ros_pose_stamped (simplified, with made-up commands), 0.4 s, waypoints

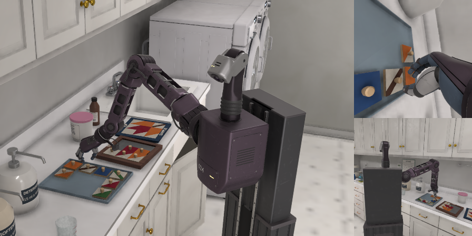R 311 -580 914, -7 -41 -91, 99 -15 0, 25, tips 13 20 105, 20 58 105, 6 58 105, -8 33 55, -18 33 50. Base. Camera 879 1100 1865, -46 -79 -40, -87 49 4
pose: {position: {x: 0.3114, y: -0.5801, z: 0.9141}, orientation: {x: 0.742, y: 0.635, z: -0.164, w: 0.139}}
gripper: {position: 0.0251}
thumb: {thumb_x: 0.0125, thumb_y: 0.0205, thumb_z: 0.1049}
index: {index_x: 0.0201, index_y: 0.0582, index_z: 0.1051}
middle: {middle_x: 0.0056, middle_y: 0.0581, middle_z: 0.1051}
ring: {ring_x: -0.0081, ring_y: 0.0333, ring_z: 0.0551}
little: {little_x: -0.0181, little_y: 0.0328, little_z: 0.0497}
base: {forward: 0.0000, left: 0.0000, turn_left: 0.000}

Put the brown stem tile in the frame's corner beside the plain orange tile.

pose: {position: {x: 0.3112, y: -0.5797, z: 0.8890}, orientation: {x: 0.745, y: 0.632, z: -0.164, w: 0.138}}
gripper: {position: 0.0234}
thumb: {thumb_x: 0.0125, thumb_y: 0.0235, thumb_z: 0.1044}
index: {index_x: 0.0202, index_y: 0.0561, index_z: 0.1051}
middle: {middle_x: 0.0056, middle_y: 0.0557, middle_z: 0.1050}
ring: {ring_x: -0.0081, ring_y: 0.0342, ring_z: 0.0543}
little: {little_x: -0.0180, little_y: 0.0328, little_z: 0.0497}
base: {forward: -0.0001, left: 0.0000, turn_left: 0.000}
